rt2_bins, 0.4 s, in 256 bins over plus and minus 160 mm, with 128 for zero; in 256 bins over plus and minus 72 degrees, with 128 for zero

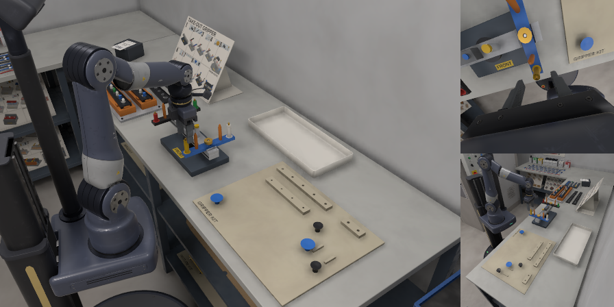R 339 224 184, 0 0 -100, 25 -97 0, 56. Camera 144 -961 972, 23 77 -59, 95 -30 -3

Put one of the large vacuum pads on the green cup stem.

0 156 77 141 129 126 125 124
